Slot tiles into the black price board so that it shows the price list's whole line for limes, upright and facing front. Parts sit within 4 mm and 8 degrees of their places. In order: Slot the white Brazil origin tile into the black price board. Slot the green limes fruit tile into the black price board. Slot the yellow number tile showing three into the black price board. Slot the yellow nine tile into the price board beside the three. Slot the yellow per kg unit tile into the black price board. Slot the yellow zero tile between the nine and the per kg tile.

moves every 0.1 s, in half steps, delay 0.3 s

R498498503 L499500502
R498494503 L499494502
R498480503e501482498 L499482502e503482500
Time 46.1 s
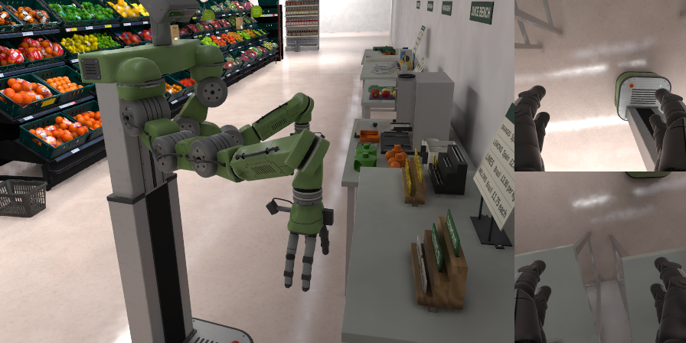C520 R521635459500600500539500592126t518426647i518574647m482574647r482426647e469588514 L538657680500600500461500408126t518574647i518426647m482426647r482574647e467621665

R498464503e501466498 L496466502e502468501
R496450502e501454498 L496452502e504460501
R496452502e501454498 L498454503e504458501
R496452502e503454500 L499454502e504458501
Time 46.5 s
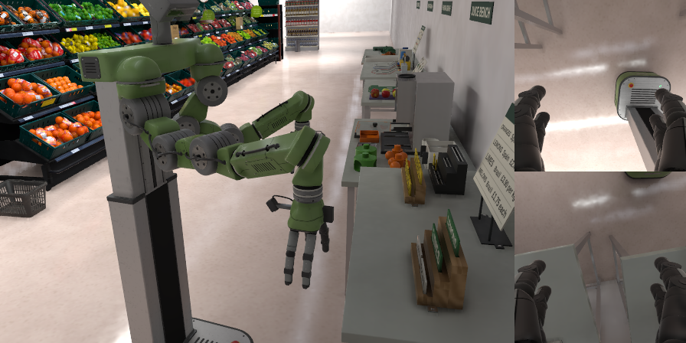C520 R522632459500600500539500592126t518426647i518574647m482574647r482426647e469586514 L538654680500600500461500408126t518574647i518426647m482426647r482574647e467619665

R498458503e503458500 L499458502e503460500
R499458502e503458500 L500458500e503460500
R499460502e503460500 L499460502e503460500
R498460503e500462500 L499462502e500460500
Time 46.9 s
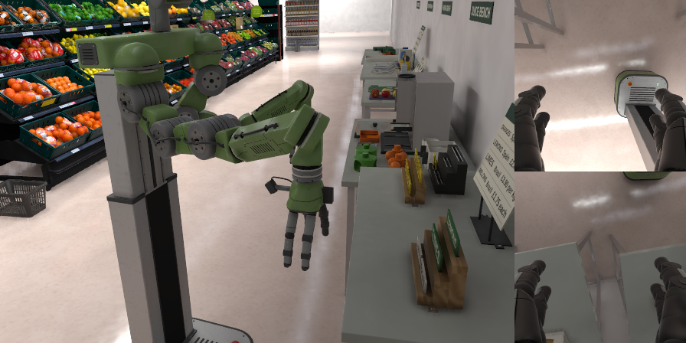C520 R521621459500600500539500592126t518426647i518574647m482574647r482426647e469576514 L537644680500600500461500408126t518574647i518426647m482426647r482574647e467610665

R496470505e500468500 L496472502e500466500
R498484503e500482500 L496486502e500482500
Re500492500
hold
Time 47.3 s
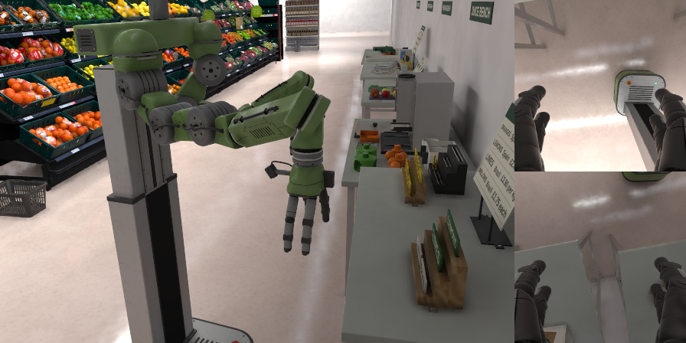C520 R522613459500600500539500592126t518426647i518574647m482574647r482426647e469568514 L538635680500600500461500408126t518574647i518426647m482426647r482574647e467601665

hold
hold
R480490500500502500500 L504498485500510497500t500498500i500502500m500502500r500498500
R464484495500504500500 L511498466500520497500t500497501i500505502m500505502r500495502
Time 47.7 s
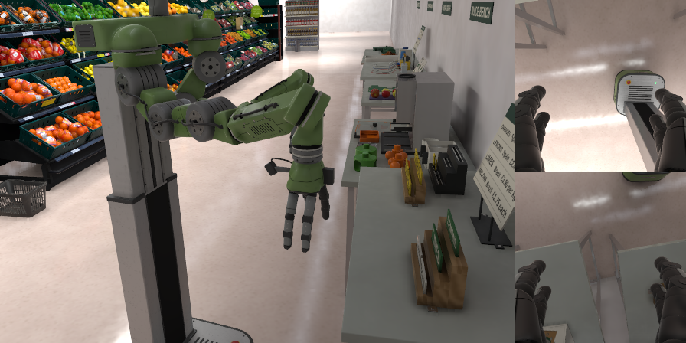C520 R522612459500600500539500592126t518426647i518574647m482574647r482426647e469565514 L538635680500600500461500408126t518574647i518426647m482426647r482574647e467599665

R444480484501508498500 L517500439501534496500t500493502i500511503m500511503r500489503
R428476475501512498500 L521504420501544496500t500499501i500502501m500502501r500498501
R416478471503512500500 L520506409501550493500t500496501i500506501m500506501r500494501
R411480471503512500500 L515506403501552493500t500502499i500497499m500497499r500503499
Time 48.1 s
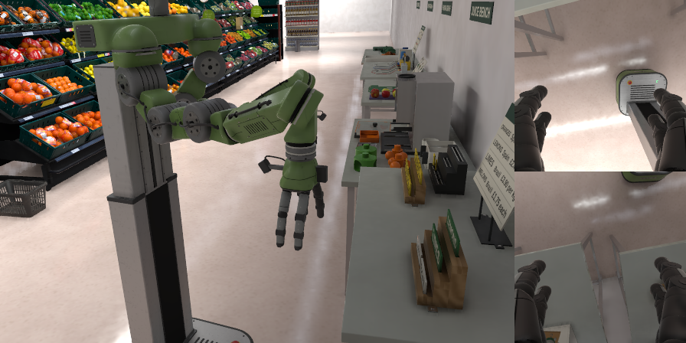C520 R517610458500600500541500591126t518426647i518574647m482574647r482426647e467566514 L540635674501600500452501413126t518572647i518429647m482429647r482571647e467599664

R407484473501514498500 L510508399501554493500t500497501i500504501m500504501r500496501
R406488478501514498500 L507510399501554493500t500503499i500495498m500495498r500505498
R404494484500514500500 L503514401503554492500t500502499e504512478
R403500488499514502500 L497514402505554494500e503504480
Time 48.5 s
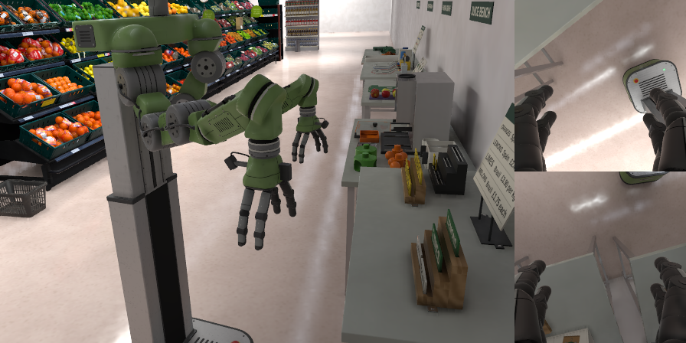C520 R499606452502600501549498587126t518426647i518574647m482574647r482426647e457566512 L544636654506600501422505437120t518569648i518433649m482433649r482567649e468603661

R402506493497514500500 L493514401504554495500
R403508498497512500500 L490516401504554495500
R404512504497512500500 L487516402504554495500
R405516508497514500500e451514528 L485516402504554495500
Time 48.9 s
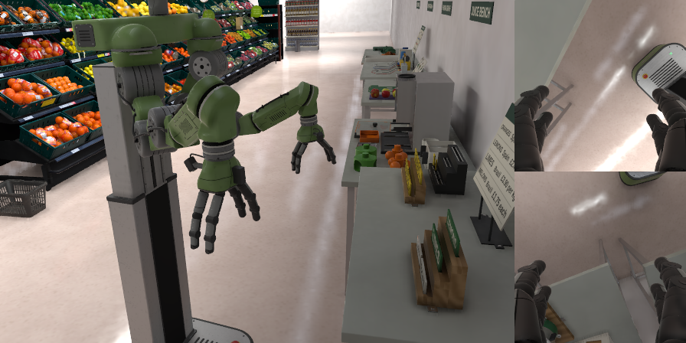C520 R478606448503600500558498581126t518426647i518574647m482574647r482426647e445568513 L544639631511599501404511474125t518571647i518430647m482430647r482570647e469606656

R407520512497514500500 L481518404505554496500
R408524515498514503500 L479518406505554496500
R407526519498514503500 L478516404505554496500
R409528523499512502500 L476516403507554498500
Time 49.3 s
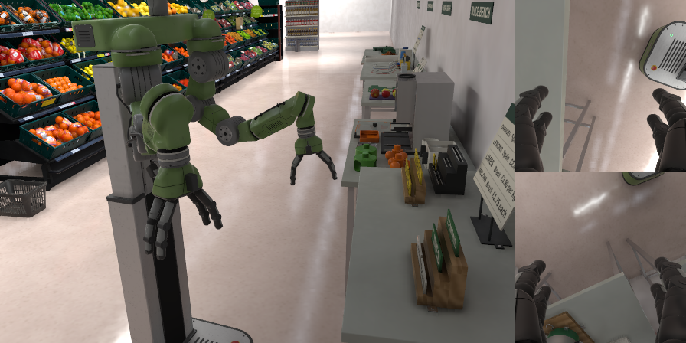C520 R457609449504600497566500575126t518426647i518574647m482574647r482426647e433573518 L541643609514599500402514515126t518571647i518429647m482429647r482571647e471609650

R410530524499512502500 L476518403507554498500
R412532528499514502500 L475518405507554498500
R416534531502514501500 L473518404507554498500
R414536532502514501500e483510515 L473518404507554498500e511506443
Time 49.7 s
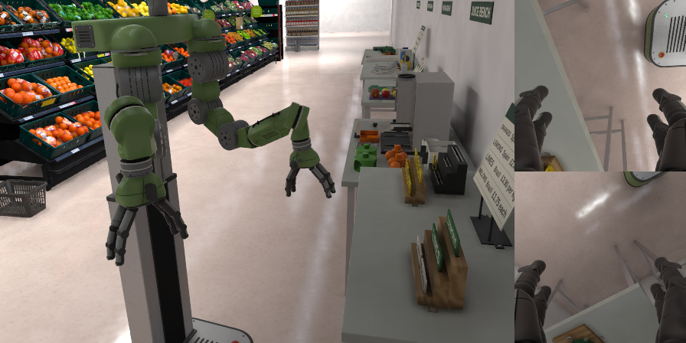C520 R437615453503600495573502568126t518426647i518574647m482574647r482426647e423579526 L535647587516599500417514554126t518571647i518429647m482429647r482571647e474611641

R415538535503514502500 L475518405507552498500
R418538538503514502500 L476516403505552496500
R421538540503514502500 L478516404506554495500
R423538541504512501500 L479516406508554496500
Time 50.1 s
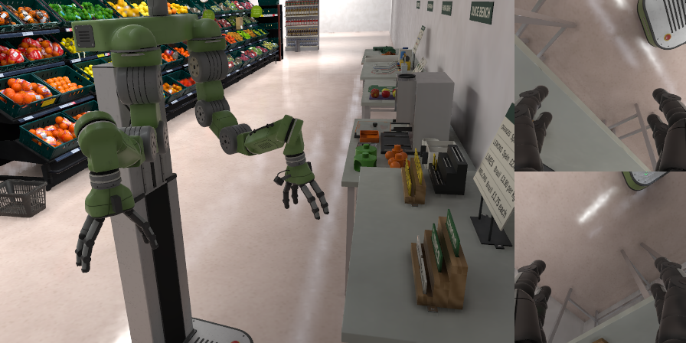C520 R419623459502600495580502560126t518426647i518574647m482574647r482426647e416585534 L530652566518598500446510584126t518571647i518429647m482429647r482571647e476611629

R425538541506512502500 L483514408508550496500
R433534537506512502500 L486512416506546495500
R450528529504510501500 L491510433505538496500
R467518520 L496506456502526497500
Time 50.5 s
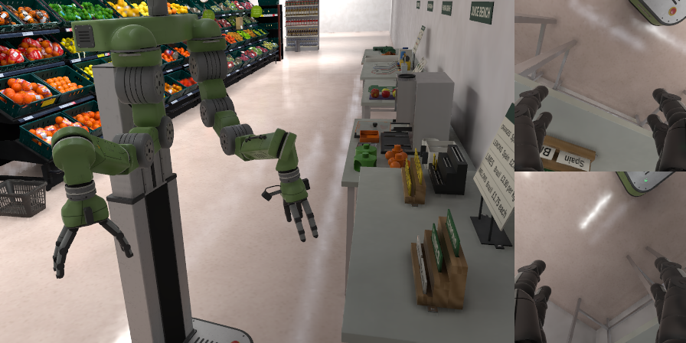C520 R402632468501600497586501551126t518426647i518574647m482574647r482426647e411592542 L525656544520598499483504599126t518571647i518429647m482429647r482571647e477607615

R482508514502502501500 L500502480500512497500
L501500498
hold
L499498504500500500500
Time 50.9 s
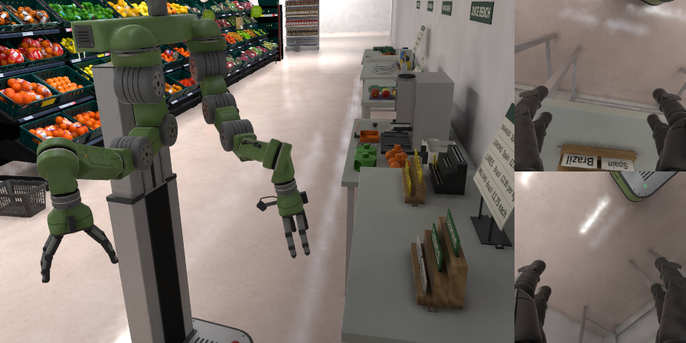C520 R392637473501600500589500546126t518426647i518574647m482574647r482426647e409595546 L523658531522598499507500600126t518571647i518429647m482429647r482571647e478600603

hold
hold
hold
hold
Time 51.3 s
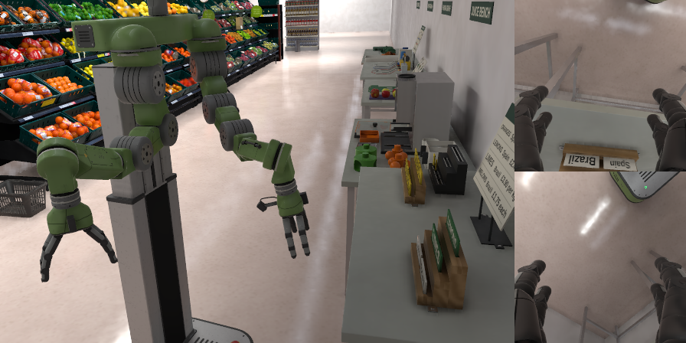C520 R392637473500600500589500546126t518426647i518574647m482574647r482426647e409595546 L523658530522597498509500600126t518571647i518429647m482429647r482571647e478600603

Re499522492 L499498507e501496498
R498496506
hold
hold
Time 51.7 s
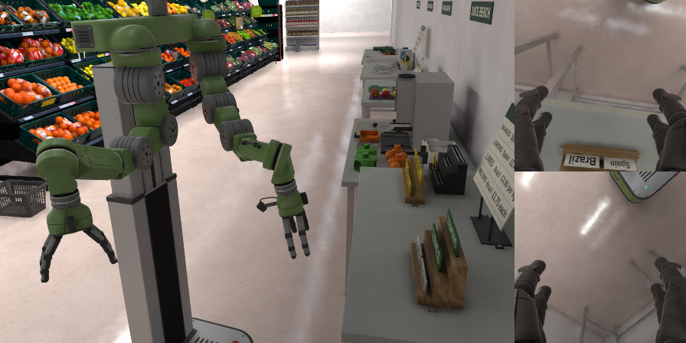C520 R392637473500600500589500546126t518426647i518574647m482574647r482426647e409595546 L523658530522597498509500600126t518571647i518429647m482429647r482571647e478600602

hold
hold
B502501499
B507503498
B515507496
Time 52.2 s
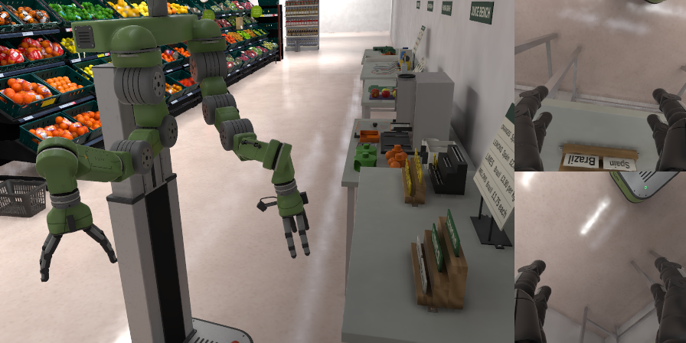C520 R392637474500600500589500546126t518426647i518574647m482574647r482426647e408597545 L523658531522597498509500600126t518571647i518429647m482429647r482571647e478600603

B523510494
B531514491
B538516489
B543519488
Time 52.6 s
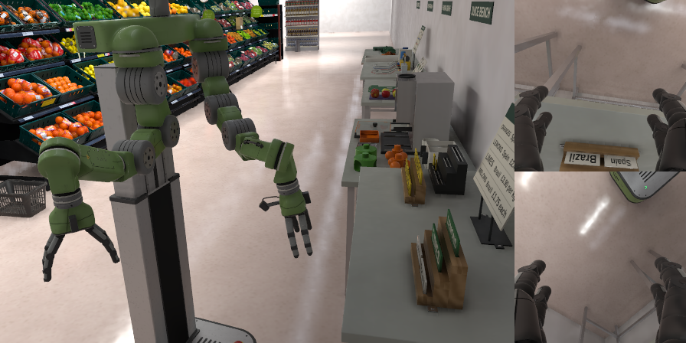C520 R393637474500600500589500546126t518426647i518574647m482574647r482426647e411597546 L525657530523597498509500600126t518571647i518429647m482429647r482571647e482600602

B547521487
B551522485
B554523484
B556524484
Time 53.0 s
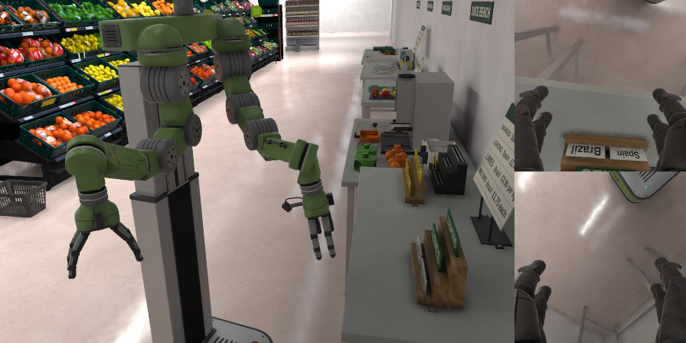C520 R409637475500600500591500542126t518426647i518574647m482574647r482426647e426597546 L542658526522597497513500599126t518571647i518429647m482429647r482571647e498600601

B557524484
L500498503 B556524484
B553523485
B550522486
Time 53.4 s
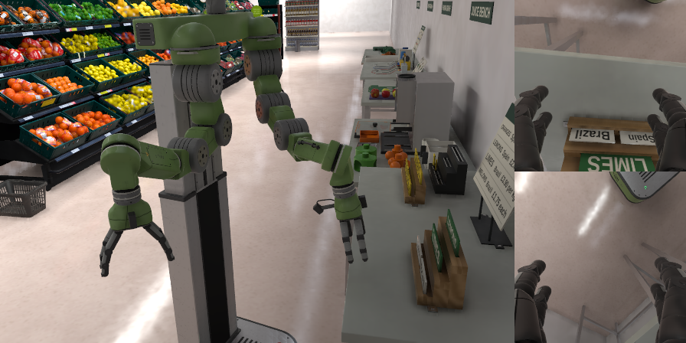C520 R427637475500600500593500538126t518426647i518574647m482574647r482426647e448597545 L563658520522597496518500598126t518571647i518429647m482429647r482571647e522600597

B545520487
B540517488
B534515490
B527512492
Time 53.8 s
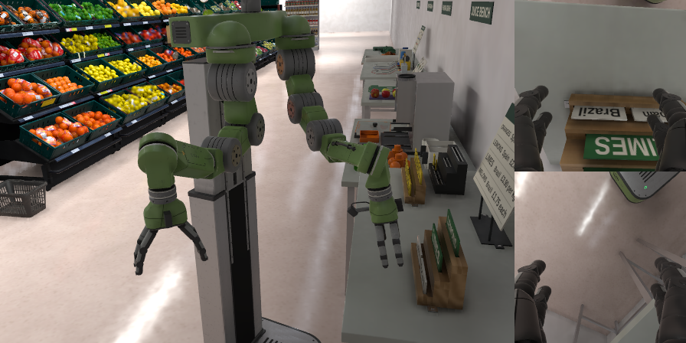C520 R446637475500600500594500534126t518426647i518574647m482574647r482426647e470597544 L584658513522598495522500598126t518571647i518429647m482429647r482571647e546600592

B520509494
B512505497
B505502499
hold
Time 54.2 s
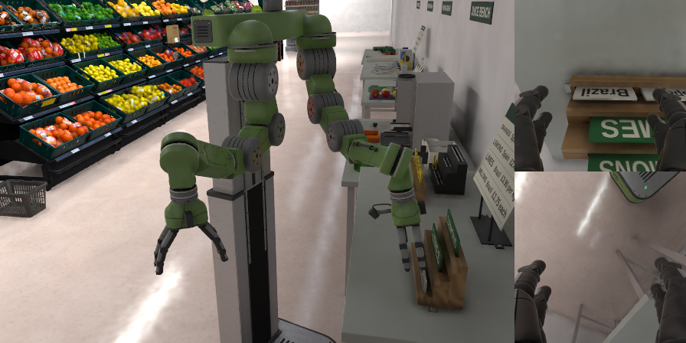C520 R457637474500600500595500531126t518426647i518574647m482574647r482426647e484597542 L596658509522598495525500597126t518571647i518429647m482429647r482571647e562600588

hold
hold
hold
hold
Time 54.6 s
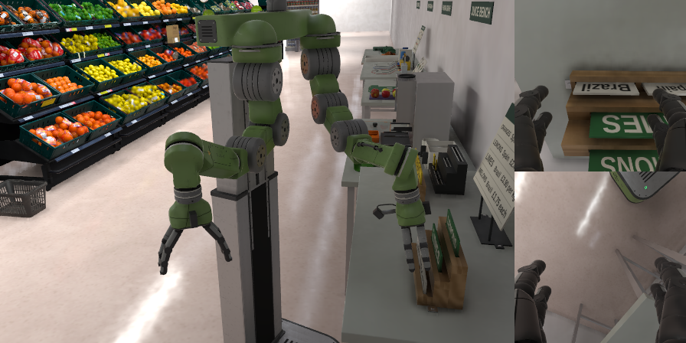C520 R458637474500600500595500531126t518426647i518574647m482574647r482426647e487597542 L597658508522597495525500597126t518571647i518429647m482429647r482571647e565600587

hold
hold
hold
L496500505
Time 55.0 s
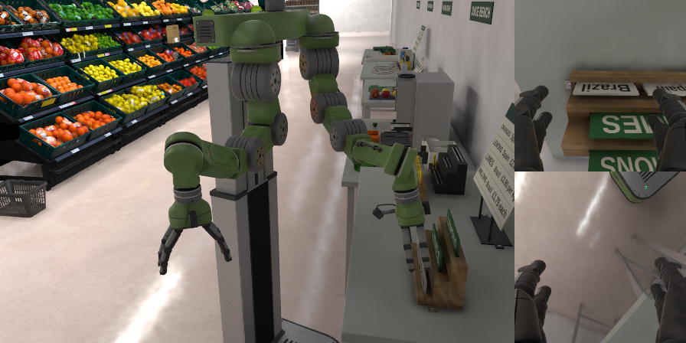C520 R458637474500600500595500531126t518426647i518574647m482574647r482426647e487597542 L597658508522597495525500597126t518571647i518429647m482429647r482571647e565600587

L497512508
L498524509500498500500
L505532506
L508532503498498499500
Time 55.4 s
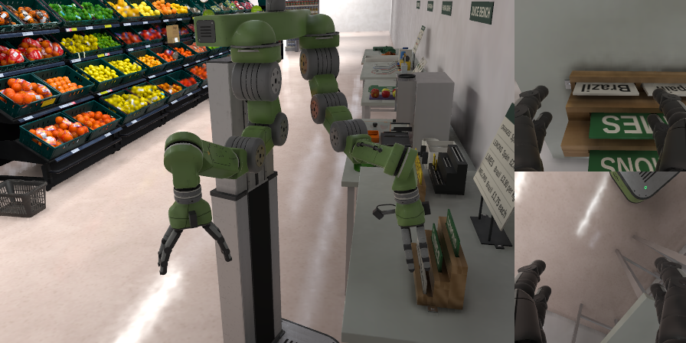C520 R458637474500600500595500531126t518426647i518574647m482574647r482426647e487597542 L597658508522597495525500597126t518571647i518429647m482429647r482571647e565600587

R500498503 L505520504
L500504503
hold
hold
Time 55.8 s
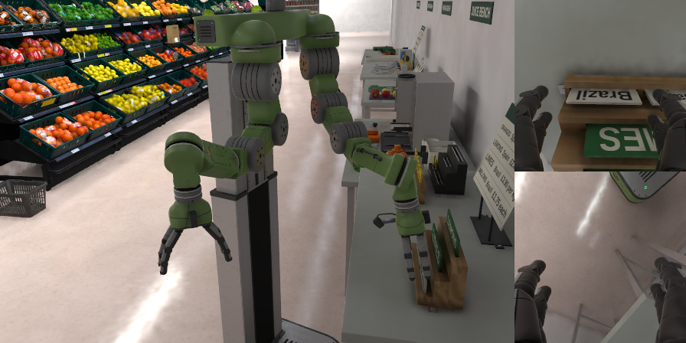C520 R458637474500600500595500531126t518426647i518574647m482574647r482426647e487597542 L598665509522597495524500597126t518571647i518429647m482429647r482571647e566602587

hold
L500510503
L502522504
L501526506
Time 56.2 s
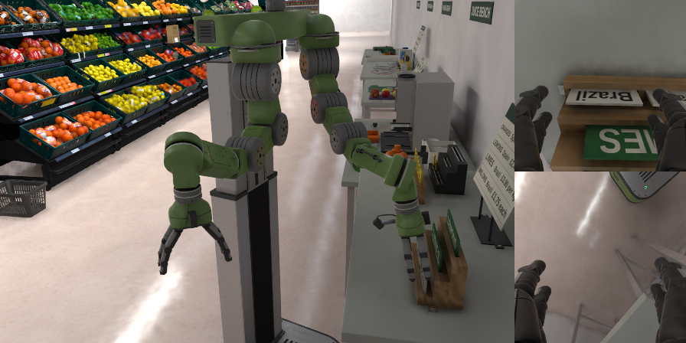C520 R458637474500600500595500531126t518426647i518574647m482574647r482426647e487597542 L598665509522597495524500597126t518571647i518429647m482429647r482571647e566602587

L498524503
L498520503
L499516504
L499514502499500502500
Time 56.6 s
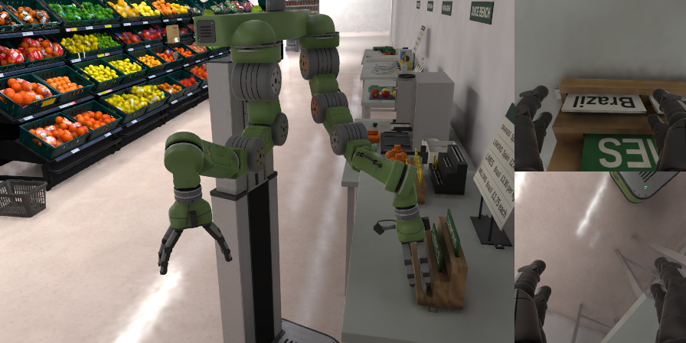C520 R458637474500600500595500531126t518426647i518574647m482574647r482426647e487597542 L598670509522597495524500597126t518571647i518429647m482429647r482571647e566603587

L499510502
hold
L499502504
Lr500497501
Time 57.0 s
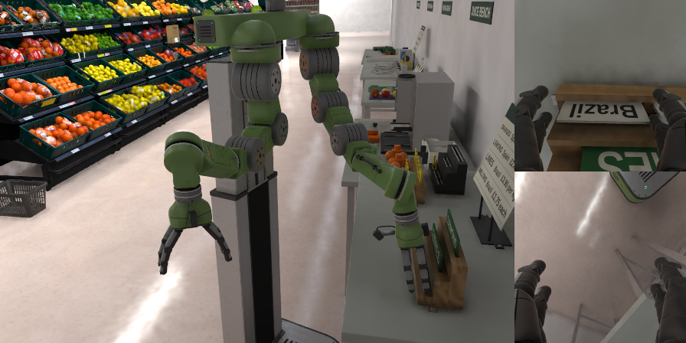C520 R458637474500600500595500531126t518426647i518574647m482574647r482426647e487597542 L598674509522597495524500597126t518571647i518429647m482429647r482573646e566603587

hold
Lt500497500i500502500m500502500r500498501
L501498506t500495500i500505500m500505500
L501498508r500499501
Lt500499500i500501500m500501500r500497501
L501498506t500497501i500506502m500506502r500491502
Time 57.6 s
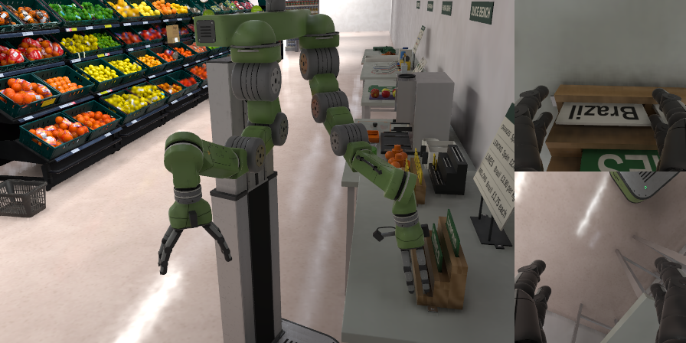C520 R458637474500600500595500531126t518426647i518574647m482574647r482426647e487597542 L598674509522597495524500597123t518570647i518430647m482430647r482572646e566603587

L499496504t500501500i500501500m500501500r500499500
L499494504t500499499m500499499r500497499
L498488503t500499500i500502500m500504501r500497501
L499480504t500494502i500509502m500511503r500489503
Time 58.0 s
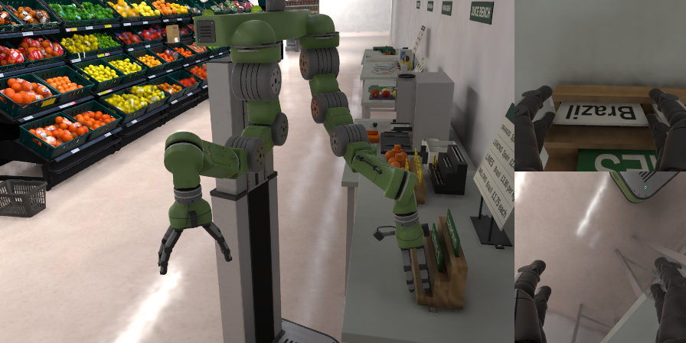C520 R458637474500600500595500531126t518426647i518574647m482574647r482426647e487597542 L599674510522597495524500597114t518566647i518435648m482434647r482568648e566604588

L499472504t500491503i500515503m500517504r500485504
L499466502i500512502m500515502r500486503
L496462502t500496500i500506501m500514502r500487503
L492460507t500500499i500501500m500512502r500488503
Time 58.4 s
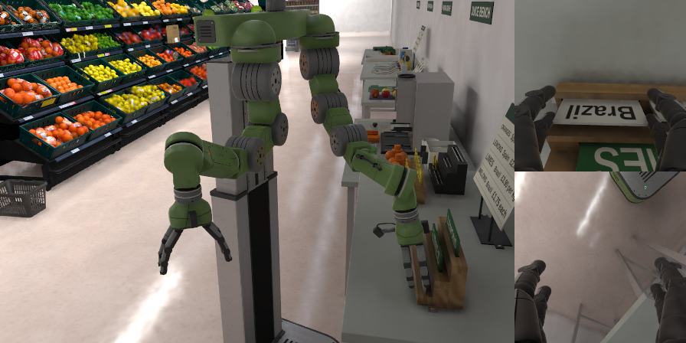C520 R458637474500600500595500531126t518426647i518574647m482574647r482426647e487597542 L599672510522597494524500597107t518563648i518440648m482435648r482567648e566604589

L477468520t500508497i500486497m500499499r500498499
L463476535
L469476562m500499499
L485472587r500497499
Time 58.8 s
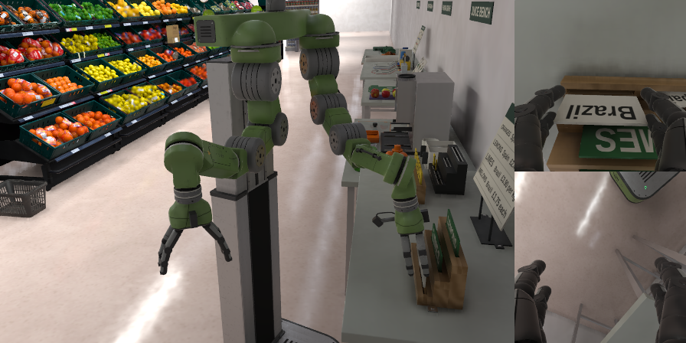C520 R458637474500600500595500531126t518426647i518574647m482574647r482426647e487597542 L597664511522597494524500597093t518557649i518449650m482436647r482567648e565603589

L511470600t500501500
L533472598m500502500
L547474597
L553476592m500503501e507516556
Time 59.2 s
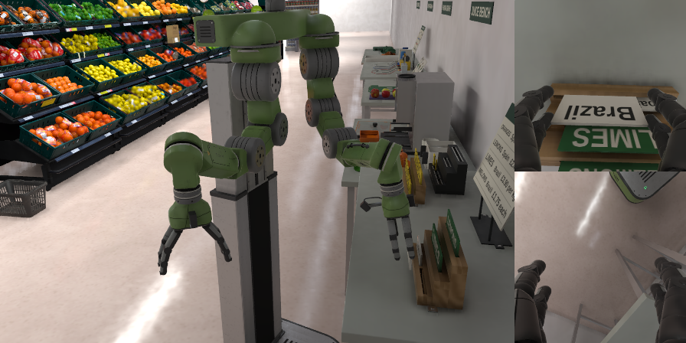C520 R458637474500600500595500531126t518426647i518574647m482574647r482426647e487597542 L592658525522597494524501597113t518565647i518435647m482432646r482566646e561610601

L556478591m500504501r500497501e508514552
L559480591e509512547
L559480591m500504501r500497502
L559482591
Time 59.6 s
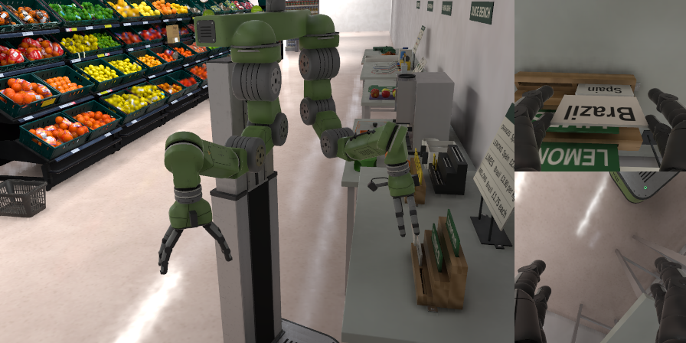C520 R458637474500600500595500531126t518426647i518574647m482574647r482426647e487597542 L603653545522597493524501597114t518565647i518435647m482433646r482566645e562614616

L560482589m500504502r500496502
L561482591m500504502
L560484589m500505502
L559486591503500500500m500505501r500496501
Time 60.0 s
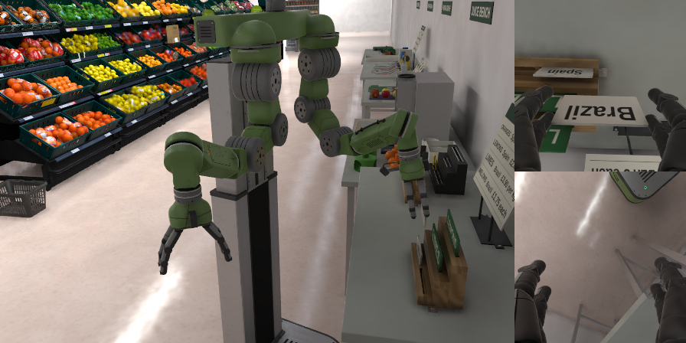C520 R458637474500600500595500531126t518426647i518574647m482574647r482426647e487597542 L614649562521597494524501597114t518565647i518435647m482433646r482567646e564616627

L559486591m500505501r500495501
Re500498500 L556488591m500505501e514506518
L556488591e515504519
Re500496500 L557488592m500505501e519502517
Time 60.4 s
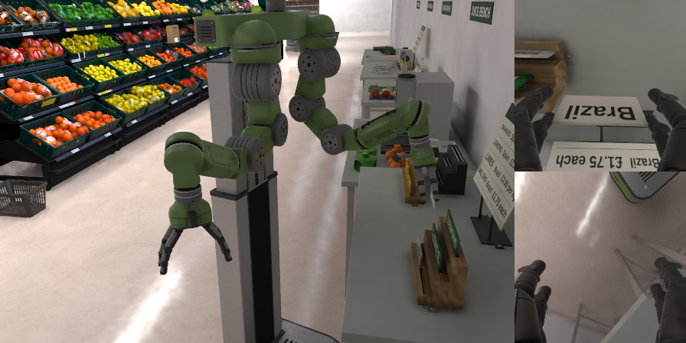C520 R458637474500600500595500531126t518426647i518574647m482574647r482426647e487597542 L630645583521598494524501597114t518565647i518435647m482434647r482567646e565616634

L555488593e521500516
L552490593
L552490593m500506501r500494502
L551490595
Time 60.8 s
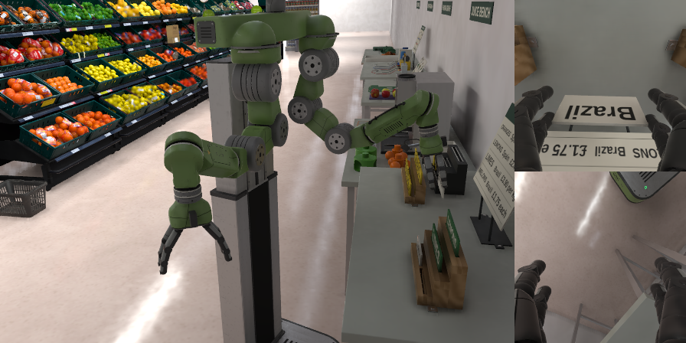C520 R458637474500600500595500531126t518426647i518574647m482574647r482426647e487597542 L643643602521598494524500597114t518565647i518435647m482434647r482566646e569617638

L549492596
L549492596r500493501
L547494597501498498500
L544496597
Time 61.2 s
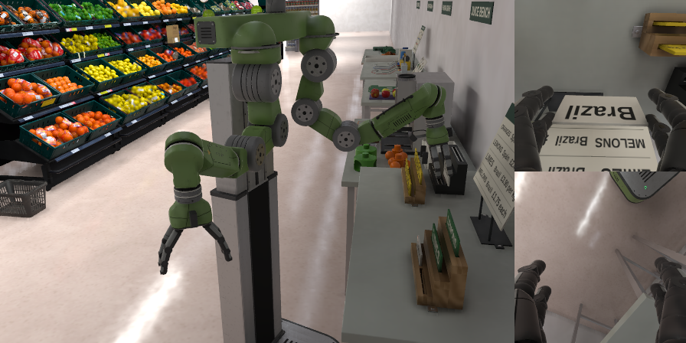C520 R458637474500600500595500531126t518426647i518574647m482574647r482426647e487597542 L655641623521598494524500597114t518565647i518435647m482434647r482567647e575616642

L544496597
L543496599
L540496599
L537498599
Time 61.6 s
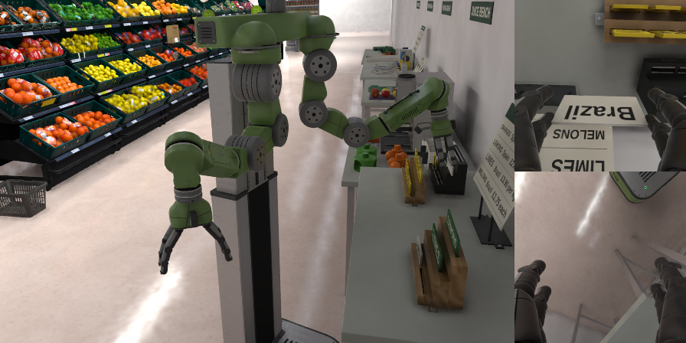C520 R458637474500600500595500531126t518426647i518574647m482574647r482426647e487597542 L665640643521598494524501597114t518565647i518435647m482434646r482566646e583614647

L537500599m500507502r500493502
L534500600
L533500601
L528502600
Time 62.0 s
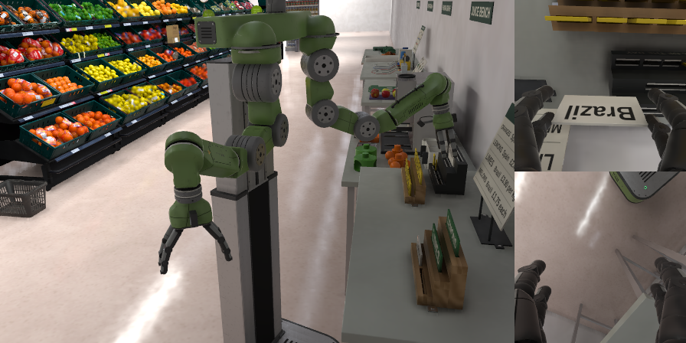C520 R458637474500600500595500531126t518426647i518574647m482574647r482426647e487597542 L675640665521598494524501597114t518565647i518435647m482434646r482566646e592611655

L525504598
L521506590m500508501
L515506572r500492501
L508506549
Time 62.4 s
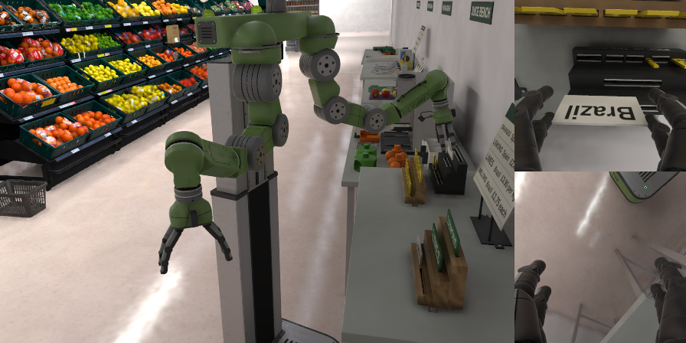C520 R459637474500600500595500531126t518426647i518574647m482574647r482426647e487597542 L682641687521598494524501597114t518565647i518435647m482434647r482566647e600607665

L503504522
hold
Lm500508502r500492502
hold
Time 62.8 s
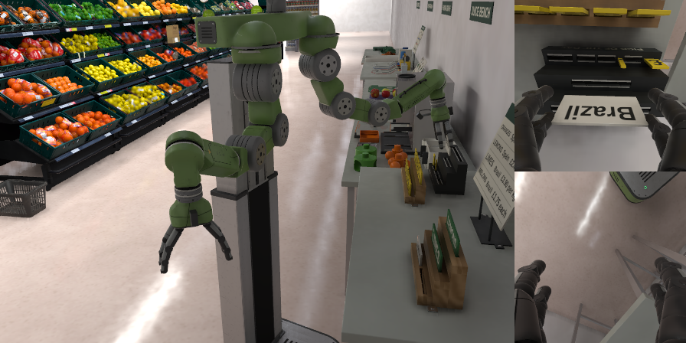C520 R459637474500600500595500531126t518426647i518574647m482574647r482426647e487597542 L686642701521598494524501597114t518565647i518435647m482434646r482566646e605603674

hold
hold
hold
L497498498r500491502
